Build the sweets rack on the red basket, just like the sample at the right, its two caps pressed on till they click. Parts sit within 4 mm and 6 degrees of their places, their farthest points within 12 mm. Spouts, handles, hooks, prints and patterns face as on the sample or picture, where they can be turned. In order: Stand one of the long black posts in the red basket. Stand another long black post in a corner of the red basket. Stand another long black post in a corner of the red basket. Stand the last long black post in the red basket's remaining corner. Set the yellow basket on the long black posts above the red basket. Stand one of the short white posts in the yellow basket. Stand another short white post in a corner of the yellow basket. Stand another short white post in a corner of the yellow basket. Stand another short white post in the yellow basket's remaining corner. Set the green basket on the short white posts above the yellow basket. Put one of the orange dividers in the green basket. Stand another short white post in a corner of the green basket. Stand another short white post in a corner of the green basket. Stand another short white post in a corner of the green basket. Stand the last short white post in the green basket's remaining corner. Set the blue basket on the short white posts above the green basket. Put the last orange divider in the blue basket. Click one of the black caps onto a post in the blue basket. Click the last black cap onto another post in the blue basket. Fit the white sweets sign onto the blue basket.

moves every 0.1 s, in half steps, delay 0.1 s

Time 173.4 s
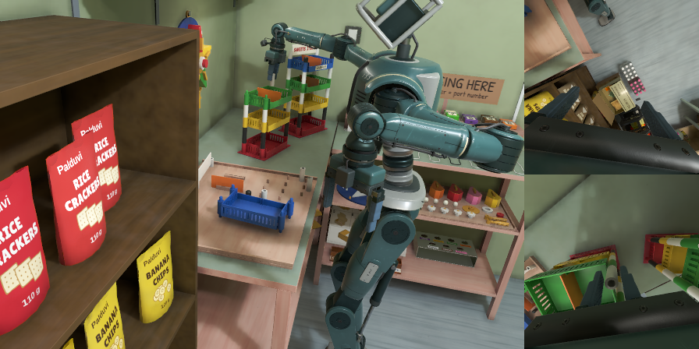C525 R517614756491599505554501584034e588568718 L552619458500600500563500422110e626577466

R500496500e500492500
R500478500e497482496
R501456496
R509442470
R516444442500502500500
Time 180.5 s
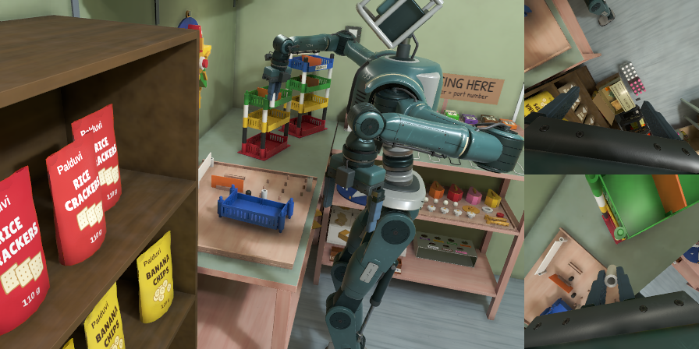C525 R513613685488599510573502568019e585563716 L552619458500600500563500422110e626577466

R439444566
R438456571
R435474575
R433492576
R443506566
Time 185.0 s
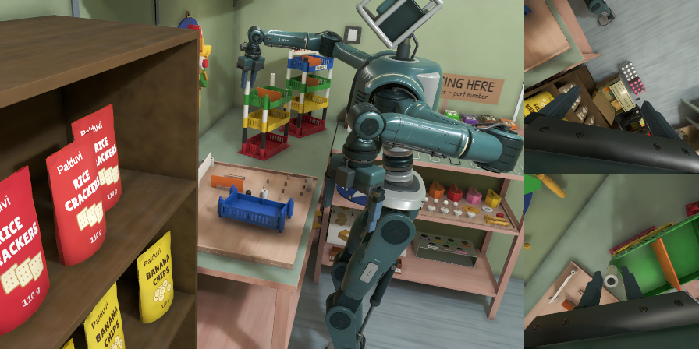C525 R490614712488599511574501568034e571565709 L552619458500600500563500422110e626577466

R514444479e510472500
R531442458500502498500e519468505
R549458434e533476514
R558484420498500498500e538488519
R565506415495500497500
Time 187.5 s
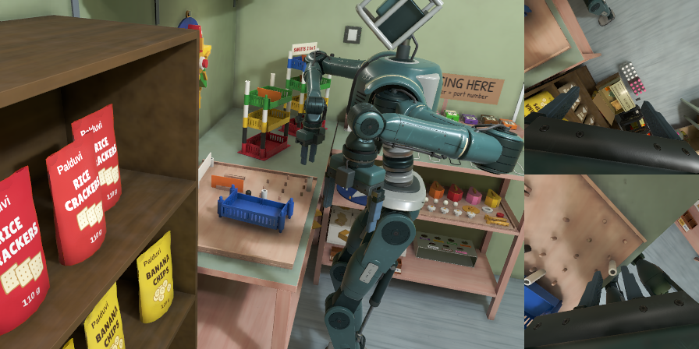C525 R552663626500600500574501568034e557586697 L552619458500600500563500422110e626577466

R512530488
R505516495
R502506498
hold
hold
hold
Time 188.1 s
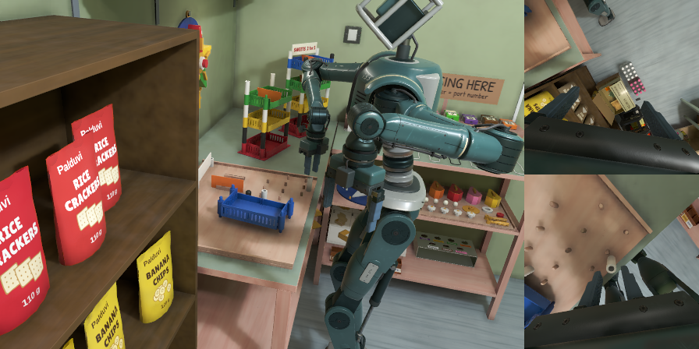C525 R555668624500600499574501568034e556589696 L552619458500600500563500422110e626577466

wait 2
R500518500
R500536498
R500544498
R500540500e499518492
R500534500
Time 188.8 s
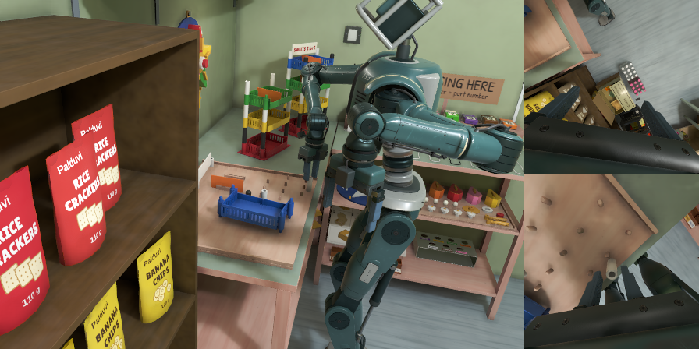C525 R554676624500600499574500568034e556594694 L552619458500600500563500422110e626577466

R500526500
R500514500
hold
R500500500
R500500500500500500473
hold
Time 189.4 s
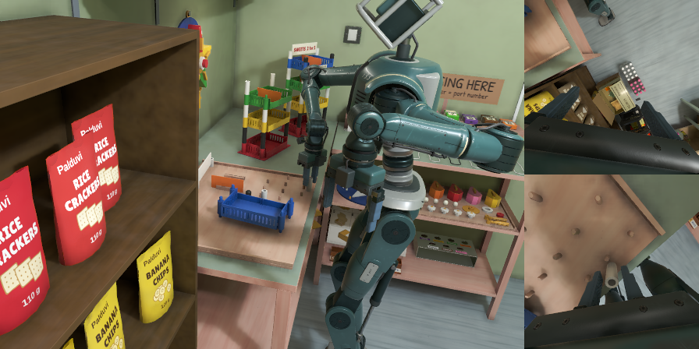C525 R554679624500600499574501568034e556596694 L552619458500600500563500422110e626577466

hold
hold
hold
hold
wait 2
R500478500
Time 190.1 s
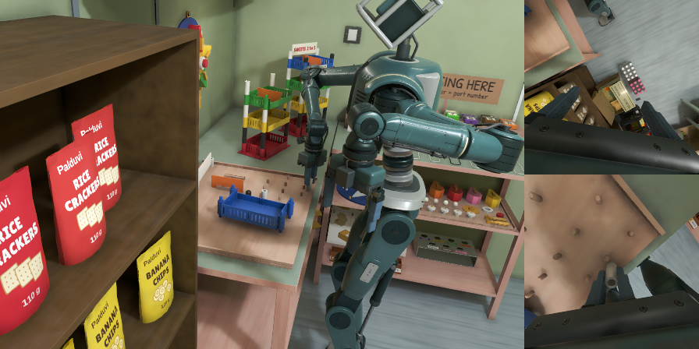C525 R554679624500600499574501568018e556596694 L552619458500600500563500422110e626577466

R501452504
R497428519
R495416540e529434545
R492416565
R489428583500500498500
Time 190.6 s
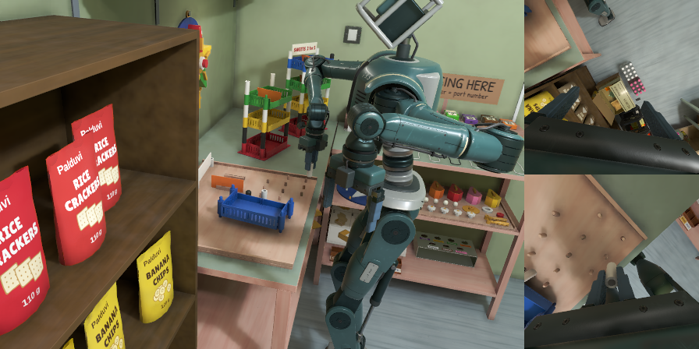C525 R553661631500600499574501568018e562583703 L552619458500600500563500422110e626577466

R487440596
R486446598
R486450598
R484450601502500502500
R484450601
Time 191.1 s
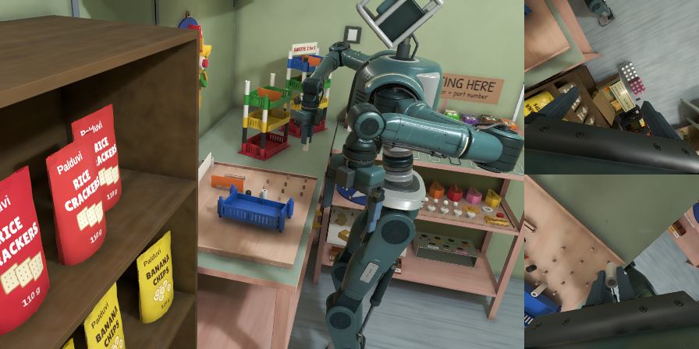C525 R550647657500600499574501568018e590574719 L552619458500600500563500422110e626577466

R486448602e594488523
R486450602e582492515
R486450598
R486450600
R486450600
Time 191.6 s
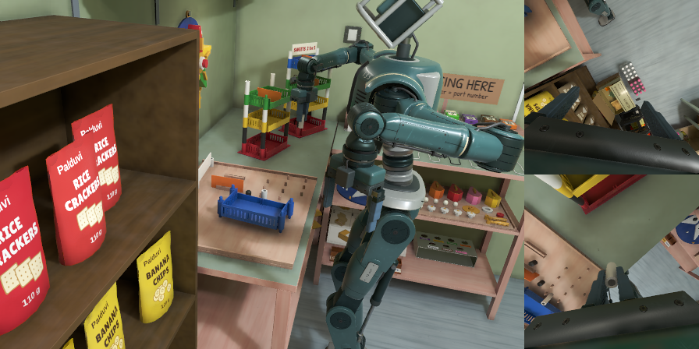C525 R546633684499600499574501568018e611573723 L552619458500600500563500422110e626577466

R486450598
R484450601
R484448601
R486450600
R486450600500500500500
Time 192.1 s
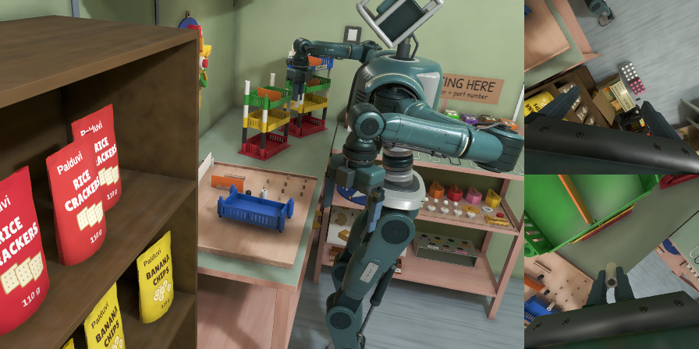C525 R543619711499600499574501568018e617573723 L552619458500600500563500422110e626577466

R486450600
R484450601e479480498
R484452599
R486460586
R490476569
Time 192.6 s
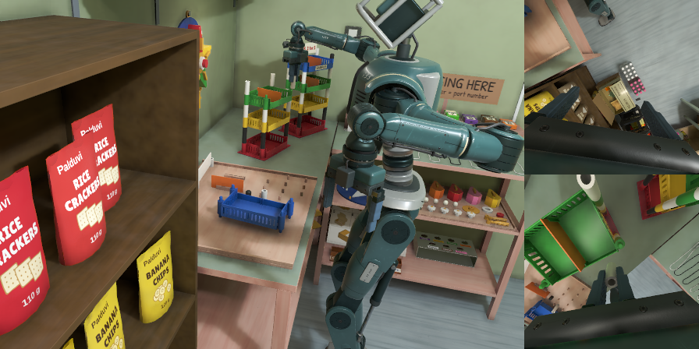C525 R539607736499600498573502568018e611569723 L552619458500600500563500422110e626577466

R494496546
R497510525
R498512513
hold
hold
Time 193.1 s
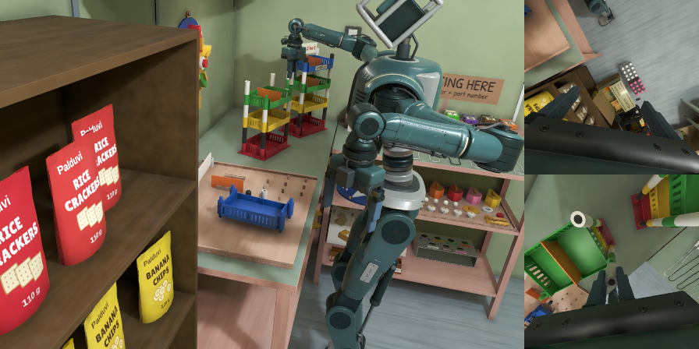C525 R538608743499600499573501568018e609568723 L552619458500600500563500422110e626577466

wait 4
R500502500
R500504498502500500500
R500508498
R500510498
R500512500
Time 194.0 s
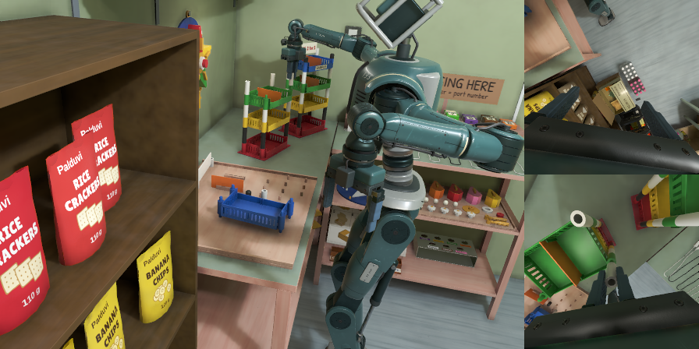C525 R538609743499600500573500568018e609569723 L552619458500600500563500422110e626577466

R500510500
R500510500
R500510500
R500512500
R500514500
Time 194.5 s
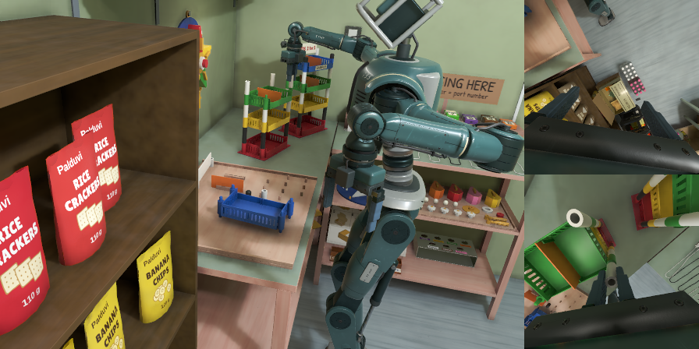C525 R538611743499600500574500568018e610569723 L552619458500600500563500422110e626577466

R500516500
R502516500
R502514500
R502514502
R502516502500500498500
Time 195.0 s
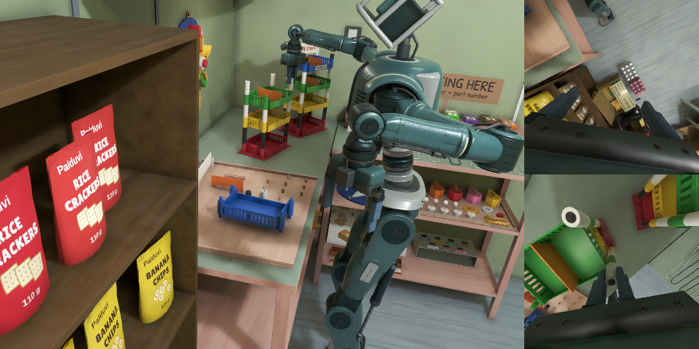C525 R538614743499600500574501568018e610570723 L552619458500600500563500422110e626577466

R502522502
R500524502
hold
hold
R500514502
R498506502
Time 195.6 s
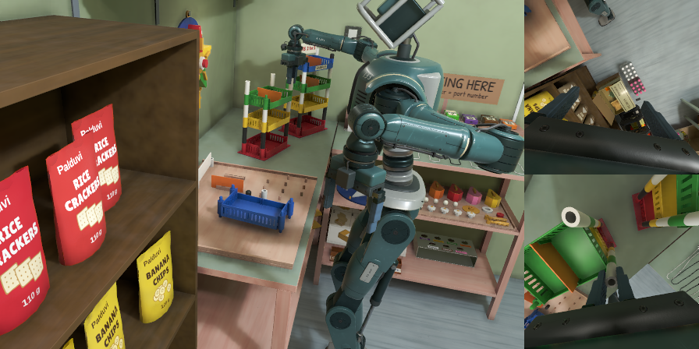C525 R538614743499600500574501568018e610570723 L552619457500600500563500422110e626577466

R498502500
R498500500500500498516
hold
hold
R500498500
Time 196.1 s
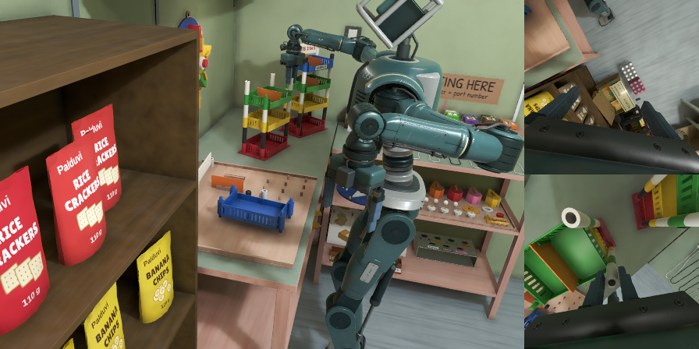C525 R538614743500600500574500568033e609570723 L552619458500600500563500422110e626577466

R500494500
R500478500
R499458496500498500500
R495444471500492502500
R489444443500486502500
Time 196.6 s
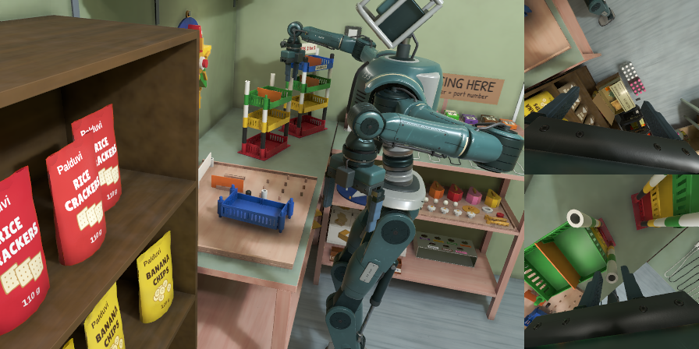C525 R538608742500600500573500569034e609568722 L552619458500600499563500422110e626577466

R484462415502480502500e502486498
R481484400502476502500e493484497
R481498390500474502500
R482504391500472502500
R481510390500470502500
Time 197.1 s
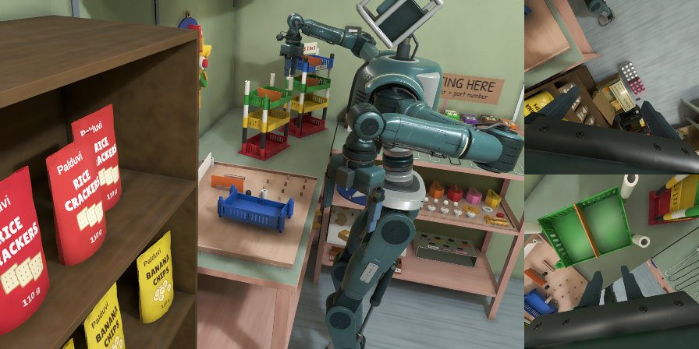C525 R534601718498600501558500582034e607565722 L552619458500600499563500422110e626577466

R480518392500470502500
R480528394500470502500
R478534394500468502500e460490491
R481540398500468502500e455488488
R483544399498466502500e453492486
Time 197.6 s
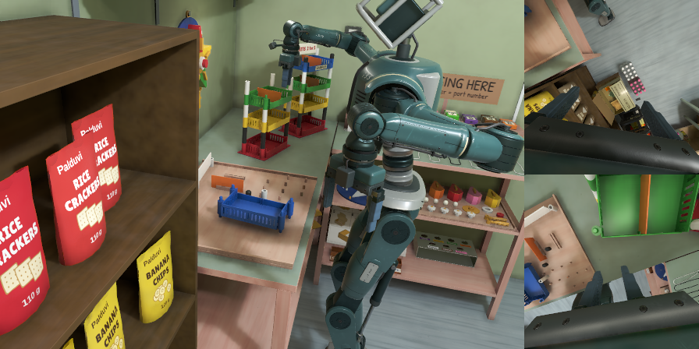C525 R529606692496600502535499594034e599564720 L552619458500600499563500422110e626577466

R482550404498468502500e448500485
R480554406501466504500e441502480
R482556406501466504500e439504477
R484558403499466504500e434508472
R482556404498466502500e431510468
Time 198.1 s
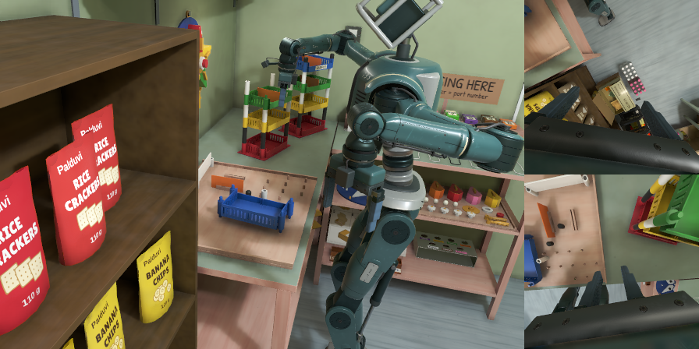C525 R524619667493600501505499600034e584563715 L552619458500600499563500422110e626577466

R482554406498466502500e430512462
R480556406499466504500e428514454
R480556406499466504500
R482556406499468504500
R484556405499468504500
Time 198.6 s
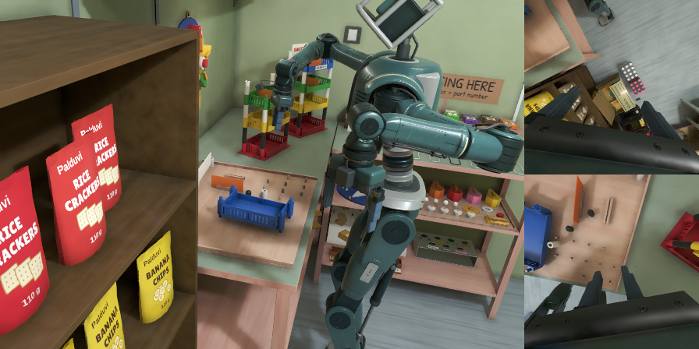C525 R519636639490599498471499596034e561568701 L552619458500600499563500422110e626577466

R484556405497470505500
R482556404496470503500
R482556404498472502500e445532425
R484556403498472502500e450528420
R484556405498474502500e458534418 Le500500500
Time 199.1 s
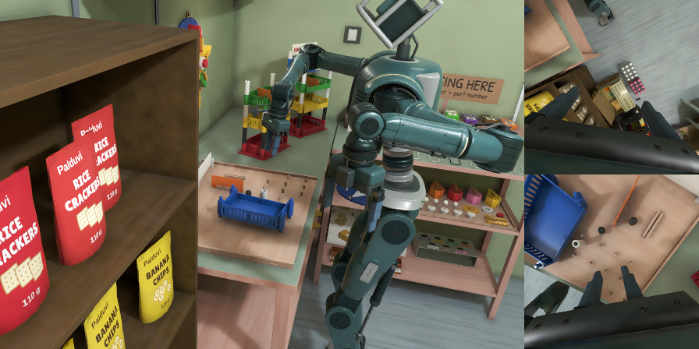C525 R514651613489599494447499585034e546577682 L552619458500600499563500422110e626577466

R483556410498476502500
R486550423498480502500
R491544443498486502500
R495534462498492500500
R496526478
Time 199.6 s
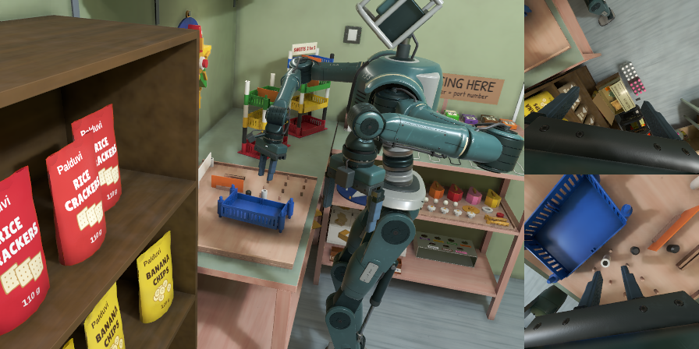C525 R511664593489599491433500574034e540586665 L552619458500600499563500422110e626577466

R496514491
hold
hold
hold
hold
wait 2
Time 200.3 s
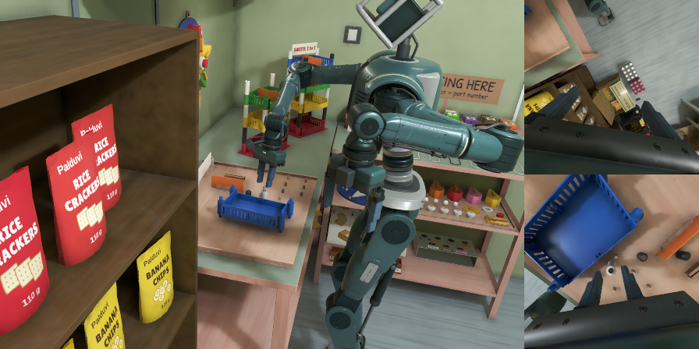C525 R511667591489599490432500573034e540587664 L552619458500600500563500422110e626577466

R502520500498500502500
R506538499496500503500
R506548499
R502546500
R500538500
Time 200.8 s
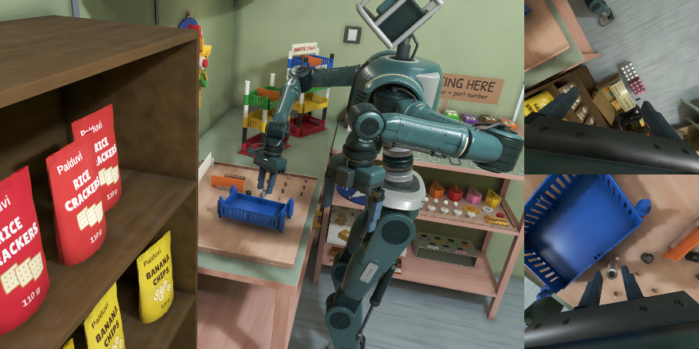C525 R511675591488599489432500573034e541593663 L552619458500600500563500422110e626577466

R500528500
R498514500
hold
hold
R500500500500500500473
hold
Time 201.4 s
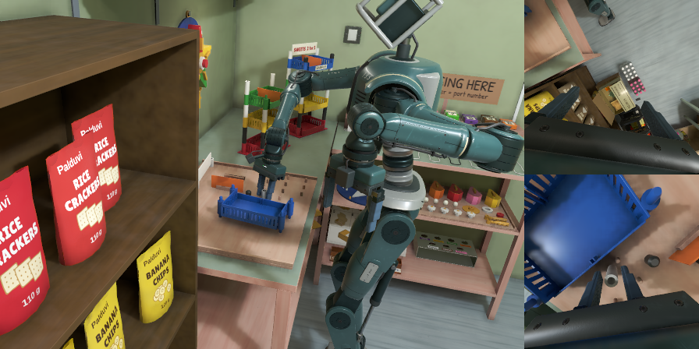C525 R511679591488599489432500573033e541595662 L552619458500600500563500422110e626577466

hold
hold
hold
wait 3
R500476500
R500450502
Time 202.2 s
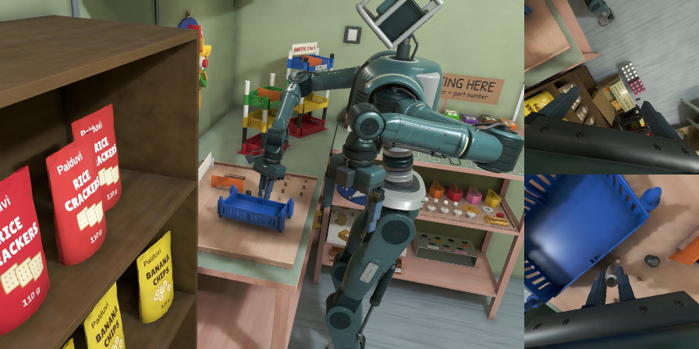C525 R511679591488599489432500573018e541594663 L552619458500600500563500422110e626577466

R500420510
R500404524
R499400547
R500410567e521438569
R500426586e533444579
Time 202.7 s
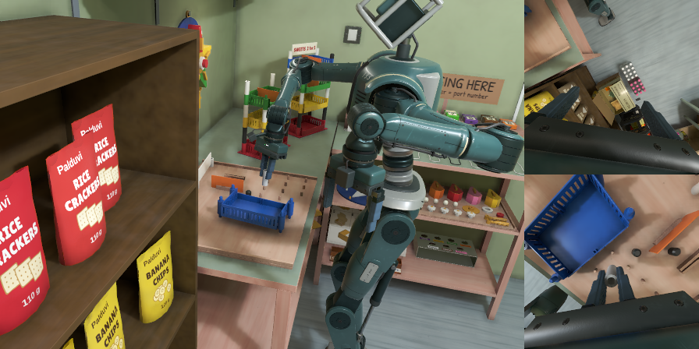C525 R511657598488599488432500573018e543580675 L552619458500600500563500422110e626577466

R498438596
R499446602
R499446602
R499450604500500500500
R499450604
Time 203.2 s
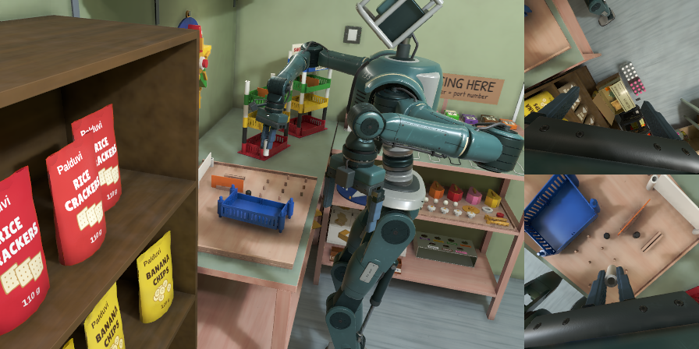C525 R511640624488599488432500573018e556571696 L552619458500600500563500422110e626577466

R499450602
R499448602
R499448604
R499448604e563484541
R499448604e562482535
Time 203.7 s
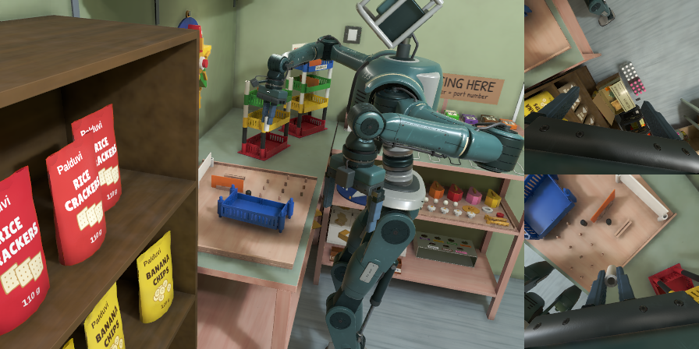C525 R511627651487598488432500573018e574567711 L552619458500600500563500422110e626577466

R499448604
R499448602
R497446602
R497448604
R497450602
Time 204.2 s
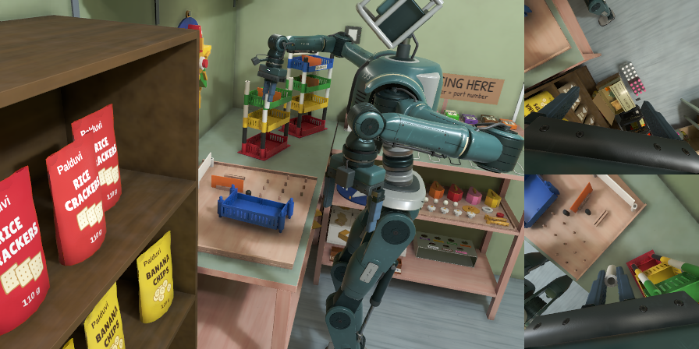C525 R511613678487598488432500573018e586565717 L552619458500600500563500422110e626577466

R498462590
R499474573
R499494549
R498508525
R500512510
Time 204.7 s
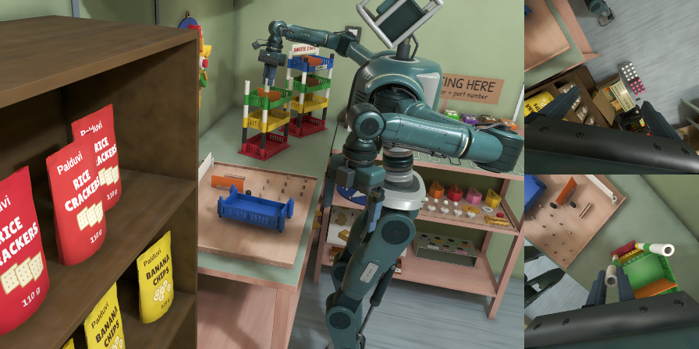C525 R510606697487598488432500573018e590565718 L552619458500600500563500422110e626577466

hold
hold
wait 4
R500502498
R498504498500502500500
R498508498502502500500
